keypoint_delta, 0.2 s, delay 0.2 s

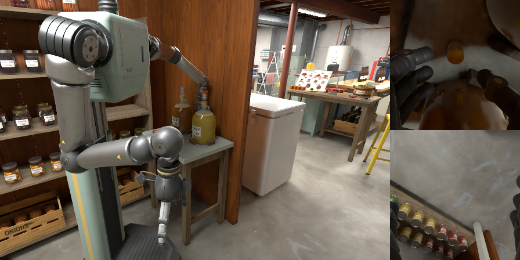R -64 441 475, 0 100 0, 18 0 98, 126, tips 0 -75 145, 23 74 147, 0 74 147, -23 74 147. L 39 504 1513, -6 100 2, -53 -1 -85, 49, tips 0 34 145, 23 -32 147, 0 -32 147, -23 -32 147. Base. Camera 586, 0 35 94, 100 -1 0

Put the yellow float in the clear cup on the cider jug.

R500500500500500500500500500 L500518500509500514490499484t500490500i500510500m500510500r500510500 B500500500
